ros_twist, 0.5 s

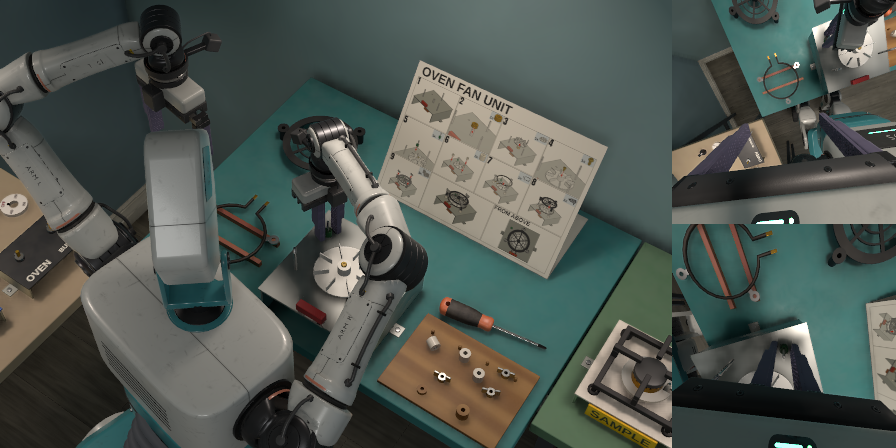R 438 104 945, 0 0 -100, 97 -22 0, 25. L 249 278 1184, 0 0 -100, 0 -100 0, 128. Base. Camera -348 -733 2419, 43 45 -79, 73 -69 1

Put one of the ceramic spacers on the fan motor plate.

right_twist: {linear: {x: 0.000, y: -0.002, z: 0.121}, angular: {x: 0.00, y: 0.00, z: 0.00}}
right_gripper: {position: 0.025}
left_twist: {linear: {x: 0.000, y: 0.000, z: 0.000}, angular: {x: 0.00, y: 0.00, z: 0.00}}
left_gripper: {position: 0.128}
cmd_vel: {linear: {x: 0.000, y: 0.000}, angular: {z: 0.000}}
